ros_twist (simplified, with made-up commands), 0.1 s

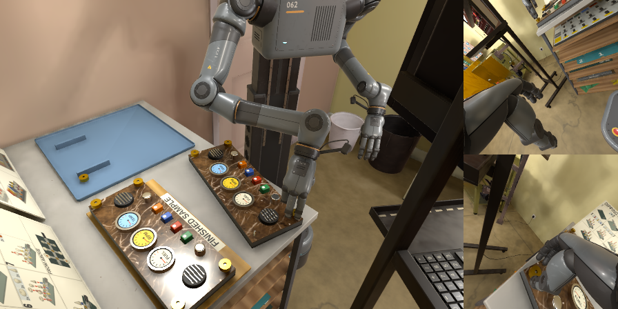R 570 -182 945, -1 -1 -100, 76 -65 0, 34, tips 17 22 124, 26 72 125, 6 72 125, -13 41 61. L 252 250 842, 0 -1 -100, -87 50 0, 80, tips 17 2 123, 28 -94 124, 6 -95 125, -17 -96 121. Base. Camera 1066 -492 1533, -77 20 -60, 24 97 1

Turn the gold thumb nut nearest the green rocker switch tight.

right_twist: {linear: {x: 0.000, y: 0.000, z: 0.000}, angular: {x: 0.02, y: 0.01, z: 2.01}}
right_gripper: {position: 0.034}
right_thumb: {thumb_x: 0.000, thumb_y: 0.000, thumb_z: 0.000}
right_index: {index_x: 0.000, index_y: 0.000, index_z: 0.000}
right_middle: {middle_x: 0.000, middle_y: 0.000, middle_z: 0.000}
right_ring: {ring_x: 0.000, ring_y: 0.000, ring_z: 0.000}
left_twist: {linear: {x: 0.000, y: 0.000, z: 0.000}, angular: {x: 0.00, y: 0.00, z: 0.00}}
left_gripper: {position: 0.080}
left_thumb: {thumb_x: 0.000, thumb_y: 0.000, thumb_z: 0.000}
left_index: {index_x: 0.000, index_y: 0.000, index_z: 0.000}
left_middle: {middle_x: 0.000, middle_y: 0.000, middle_z: 0.000}
left_ring: {ring_x: 0.000, ring_y: 0.000, ring_z: 0.000}
cmd_vel: {linear: {x: 0.000, y: 0.000}, angular: {z: 0.00}}
